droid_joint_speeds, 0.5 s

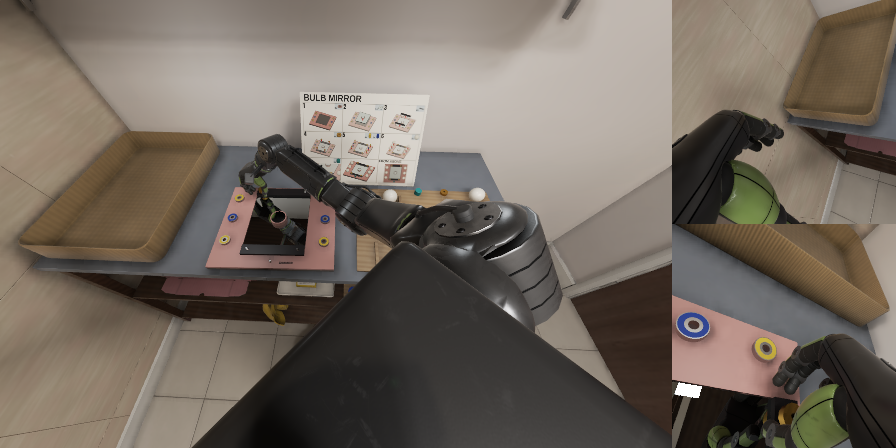R joints 44 18 -19 60 38 -64 -19, 647 -226 44, 0 0 -100, 91 41 0, 33, tips 14 22 124, 24 70 125, 7 70 125, -10 40 66, -22 39 60. L joints 114 62 -73 111 87 -97 48, 441 273 450, 0 0 -100, -100 0 0, 96, tips 15 12 123, 21 -106 124, 4 -106 125, -13 -107 122, -28 -104 102. Torso joints 460. Base. Head -44 55. Camera 75 -50 618, 41 -40 -82, -69 -72 0

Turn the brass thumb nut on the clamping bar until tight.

[0.05, 0.05, 0.04, -0.12, 0.08, 0.02, -0.13, 0.62, -0.002, -0.004, 0.000, -0.001, 0.003, -0.001, -0.001, 0.003, 0.001, 0.000, 0.000, 0.000, 0.000, 0.000, 0.000, 0.00, 0.00, 0.00, 0.00, 0.00, 0.00, 0.00, 0.00, 0.000, 0.000, 0.000, 0.000, 0.000, 0.000, 0.000, 0.000, 0.000, 0.000, 0.000, 0.000, 0.000, 0.000, 0.000, 0.000, 0.000, 0.000, 0.002, 0.00, 0.00]
